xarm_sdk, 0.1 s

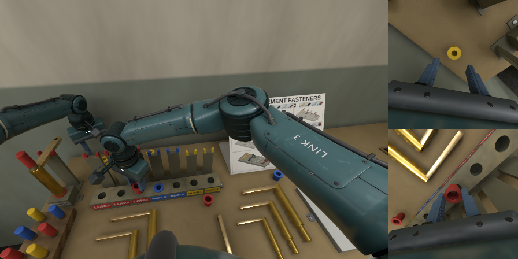R 431 125 98, 0 0 -100, 57 82 0, 34. L 623 296 102, 5 1 -100, -49 87 -2, 54. Base. Camera 114 -14 572, 76 -12 -64, -16 -99 0
right.set_servo_cartesian([431.3, 125.0, 97.6, -179.9, -0.2, 145.3])
right.set_gripper_position(261)
left.set_servo_cartesian([622.9, 296.2, 102.2, -179.0, 3.0, -150.4])
left.set_gripper_position(421)
base.move(0.0, 0.0, 0.0)

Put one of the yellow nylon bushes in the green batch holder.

right.set_servo_cartesian([431.5, 124.3, 98.1, -179.9, -0.1, 145.4])
right.set_gripper_position(8)
left.set_servo_cartesian([623.3, 295.5, 89.0, -178.9, 3.4, -150.0])
base.move(-0.2, -0.1, 0.0)
